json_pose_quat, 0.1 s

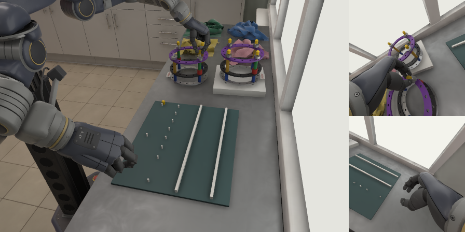R 378 -452 231, 3 34 -94, 100 -9 0, 24, tips 15 27 125, 24 66 125, 7 67 125, -10 40 66, -22 39 60. L 552 235 168, 0 0 -100, -100 -8 0, 6, tips 16 -37 124, 24 -59 125, 6 -57 125, -10 -43 56, -22 -42 51. Base. Camera 548 -823 641, -9 78 -62, 100 8 -4
{"right": {"position": [0.378, -0.452, 0.231], "rotation": [0.118, -0.727, -0.664, -0.128], "gripper": 0.024, "thumb": [0.015, 0.027, 0.125], "index": [0.024, 0.066, 0.125], "middle": [0.007, 0.067, 0.125], "ring": [-0.010, 0.040, 0.066], "little": [-0.022, 0.039, 0.060]}, "left": {"position": [0.552, 0.235, 0.168], "rotation": [0.000, 0.735, -0.678, 0.002], "gripper": 0.006, "thumb": [0.016, -0.037, 0.124], "index": [0.024, -0.059, 0.125], "middle": [0.006, -0.057, 0.125], "ring": [-0.010, -0.043, 0.056], "little": [-0.022, -0.042, 0.051]}, "base": [0.000, 0.000, 0.000]}

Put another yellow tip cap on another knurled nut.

{"right": {"thumb": [0.015, 0.027, 0.124], "index": [0.024, 0.067, 0.125], "middle": [0.006, 0.067, 0.125], "little": [-0.021, 0.039, 0.060]}, "left": {"position": [0.551, 0.235, 0.165], "rotation": [0.001, 0.735, -0.678, 0.002], "gripper": 0.000, "thumb": [0.017, -0.049, 0.121], "index": [0.023, -0.053, 0.123], "middle": [0.006, -0.052, 0.122], "little": [-0.021, -0.042, 0.051]}}
